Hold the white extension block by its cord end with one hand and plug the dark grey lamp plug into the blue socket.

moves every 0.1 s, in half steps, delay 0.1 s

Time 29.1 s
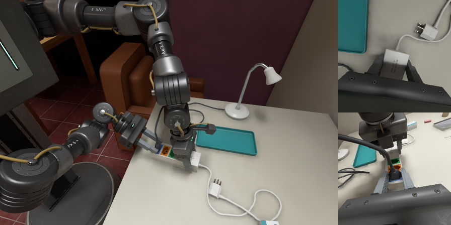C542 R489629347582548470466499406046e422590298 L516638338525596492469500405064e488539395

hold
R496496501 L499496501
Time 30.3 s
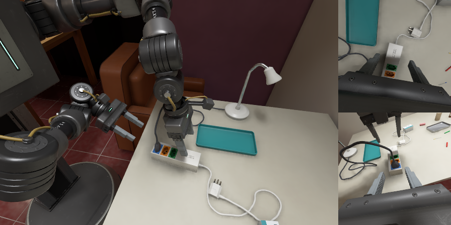C542 R469615354582549470466500406055e429575297 L512613340525596492469500405078e487521401

Re483538480 L497484500
R497496500
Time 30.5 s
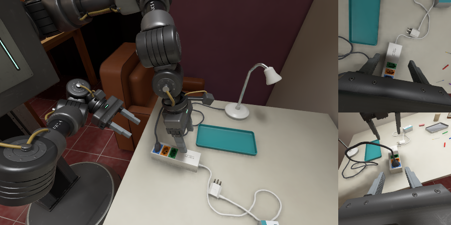C542 R468614355581550470466500406055e428578296 L511610340525596492469500405078e487520401

L500500500
hold
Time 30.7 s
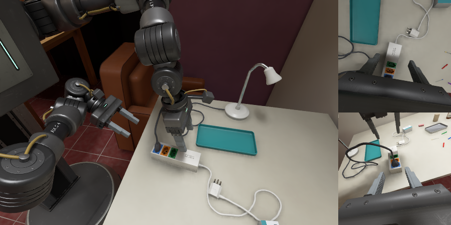C542 R467613355581550470466500406055e427580295 L511610340525596492469500405078e486520401

R500500500
hold
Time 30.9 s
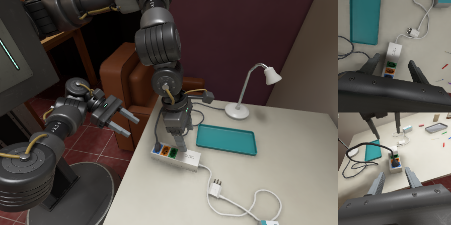C542 R467613355581550470466500406055e427580295 L511610340525596492469500405078e486520401

hold
hold
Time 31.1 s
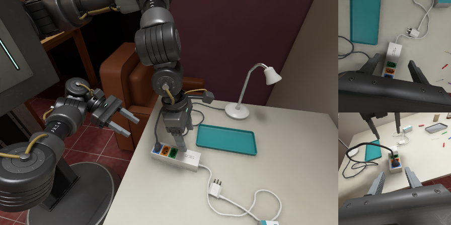C542 R467613355581550470466500406055e427580295 L511610340525596492469500405078e486520401

hold
hold
